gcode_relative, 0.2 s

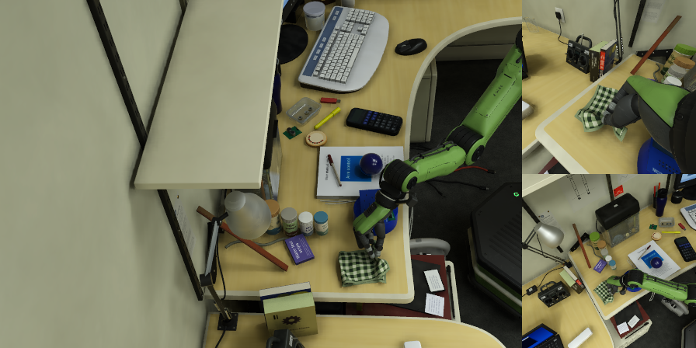R 758 -126 39, 18 38 -91, 88 -47 -2, 0, tips 15 38 125, 17 52 126, 6 44 67, -10 41 60. Camera 1475 540 1452, -36 -57 -74, -77 63 -12

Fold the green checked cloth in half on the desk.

G91 G1 X3.9 Y-1.9 Z4.4 A-0.3 B-0.1 C-0.1 S0.4
